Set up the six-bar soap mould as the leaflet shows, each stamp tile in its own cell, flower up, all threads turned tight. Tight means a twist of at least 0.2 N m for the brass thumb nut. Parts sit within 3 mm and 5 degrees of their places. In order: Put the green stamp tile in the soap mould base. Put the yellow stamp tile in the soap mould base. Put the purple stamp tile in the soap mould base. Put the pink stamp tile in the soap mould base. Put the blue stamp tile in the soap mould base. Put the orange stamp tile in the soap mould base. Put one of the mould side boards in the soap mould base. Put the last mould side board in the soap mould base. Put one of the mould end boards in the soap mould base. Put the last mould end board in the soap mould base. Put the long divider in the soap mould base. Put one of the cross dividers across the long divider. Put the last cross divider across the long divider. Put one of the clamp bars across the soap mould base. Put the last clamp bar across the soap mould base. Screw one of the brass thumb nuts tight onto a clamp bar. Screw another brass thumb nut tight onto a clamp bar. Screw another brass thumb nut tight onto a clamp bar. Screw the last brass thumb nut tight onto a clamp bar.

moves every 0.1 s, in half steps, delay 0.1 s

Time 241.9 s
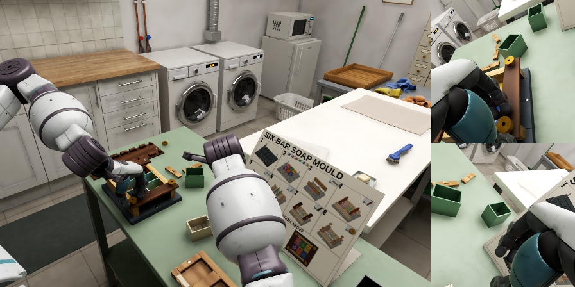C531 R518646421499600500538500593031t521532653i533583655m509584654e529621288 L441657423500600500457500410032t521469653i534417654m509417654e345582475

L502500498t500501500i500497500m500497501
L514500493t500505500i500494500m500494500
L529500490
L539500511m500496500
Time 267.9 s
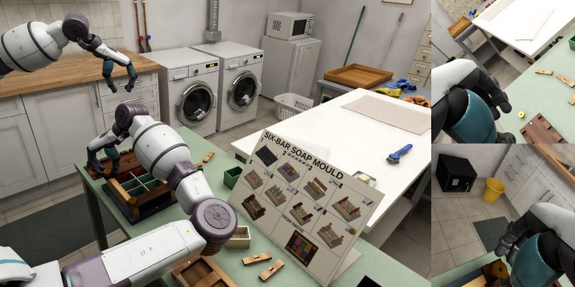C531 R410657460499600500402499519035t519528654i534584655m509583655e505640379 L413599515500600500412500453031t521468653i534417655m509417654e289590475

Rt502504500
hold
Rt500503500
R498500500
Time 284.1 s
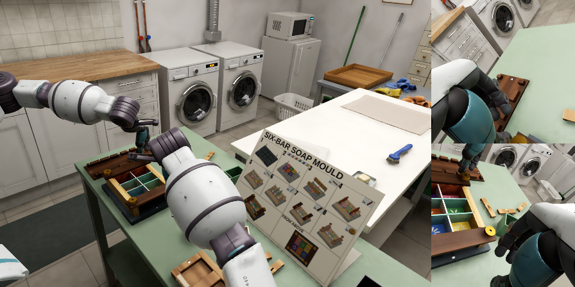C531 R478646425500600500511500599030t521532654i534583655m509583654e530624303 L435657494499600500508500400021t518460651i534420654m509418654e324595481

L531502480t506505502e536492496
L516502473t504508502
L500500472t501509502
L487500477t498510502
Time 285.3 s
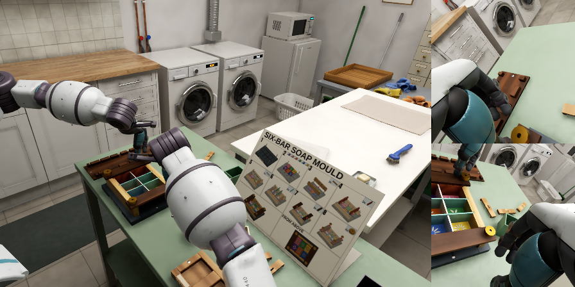C531 R477646424500600500511500599030t521532654i534583655m509583654e530623303 L432657492500600500508500400033t516472653i534420654m509418654e320595481

L538498504t504494500
L543500491t507497500
L533502478t509503502
L518504471t509508502
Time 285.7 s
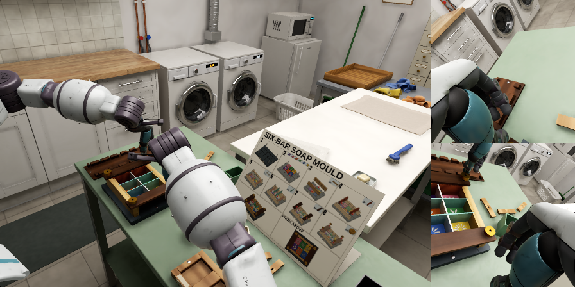C531 R478646425500600500511500599030t521532654i534583655m509583654e530624303 L439657494499600500508500400017t516456650i534420654m509418654e328594481

L502504468t506513503
L490504471t503517504
L477502482t498516503
L466502494t495512502e470496500
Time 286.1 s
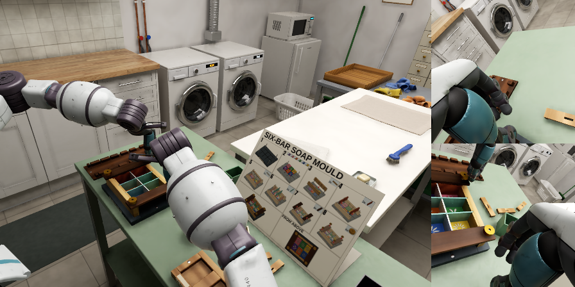C531 R478646424500600500511500599030t521532654i534583655m509583654e530624303 L440657488500600500508500400026t528466653i534420654m509418654e328594481

L462500504t493507501e462494500
L465500512t492500500
L475502522t492494499
L490502531t494490498
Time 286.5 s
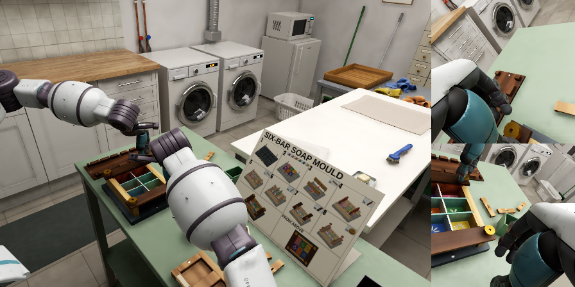C531 R478646424500600500511500599030t521532654i534583655m509583654e530624303 L433657489500600500508500400040t522479654i534420654m509418654e321594481

L510502531t498489498
L527502522t501490498
L540500507t505491499
L545500493t509494500e544492497
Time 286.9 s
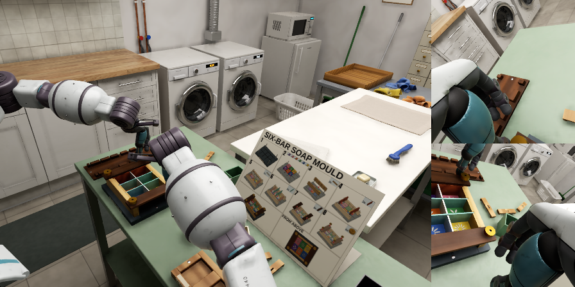C531 R478646424500600500511500599030t521532654i534583655m509583654e530624303 L434657494499600500508500400030t512469652i534420654m509418654e322595481

L533502478t510500501
L516502469t509507502
L500502468t506510503
L490502473t502514504
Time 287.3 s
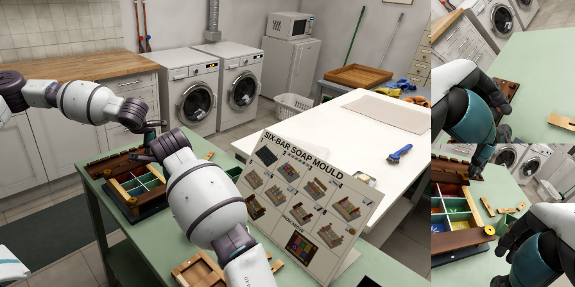C531 R478646424500600500511500599030t521532654i534583655m509583654e530624303 L441657491499600500508500400017t525456650i534420654m509418654e329594481

L477502482t498514503
L468502494t494512502
L462502504t492508501
L463502512t491501500e466498500
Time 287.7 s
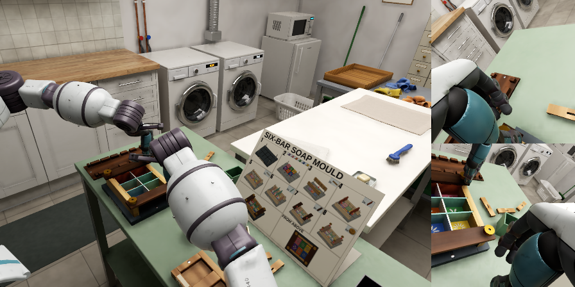C531 R478646424500600500511500599030t521532654i534583655m509583654e530624303 L438657487500600500508500400033t530472654i534420654m509418654e326594481

L475500522t491494499
L490500531t493490499
L510502531t496488498
L527502524t500488498
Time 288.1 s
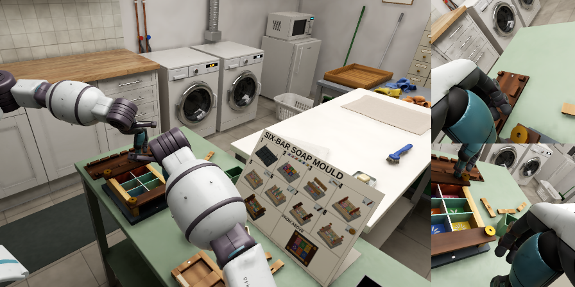C531 R478646424500600500511500599030t521532654i534583655m509583654e530624303 L432657492500600500508500400036t516475654i534420654m509418654e321595481

L538500508t504490499
L543500493t509493500
L533500478t510499501e536492496
L518502469t509505502e518492497
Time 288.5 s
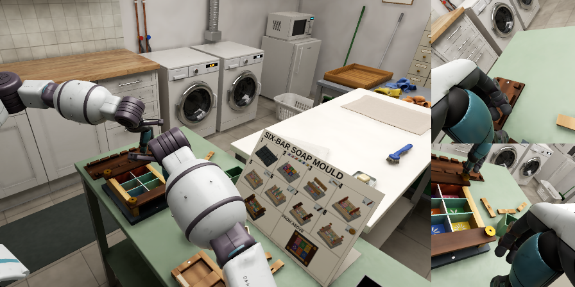C531 R478646425500600500511500599030t521532654i534583655m509583654e530624303 L438657494499600500508500400019t514459650i534420654m509418654e326595481

L502502468t506509502e506494498
L490502471t503514503
L484500475t498515503
L481502479t495513503
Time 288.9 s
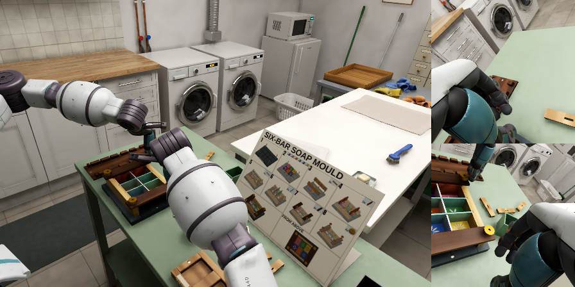C531 R478646424500600500511500599030t521532654i534583655m509583654e530623303 L440657488500600500508500400022t529461652i534420654m509418654e329594481

L483502483t492510502
L487502485t493504500
L495500490t497497499i500497500
Lt500494499m500499500
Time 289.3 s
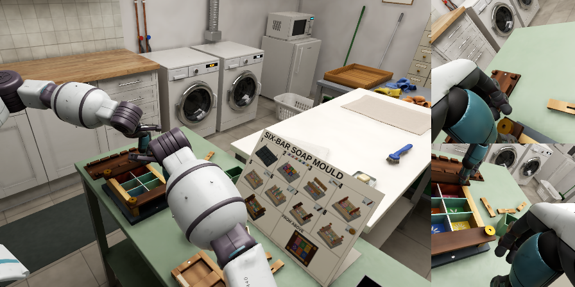C531 R478646424500600500511500599030t521532654i534583655m509583654e530623303 L437657485500600500508500400034t522473654i534420654m509418654e327594481

hold
hold
L518500501t500502500i500497500m500497500
L534500506t500506500i500494500m500494500
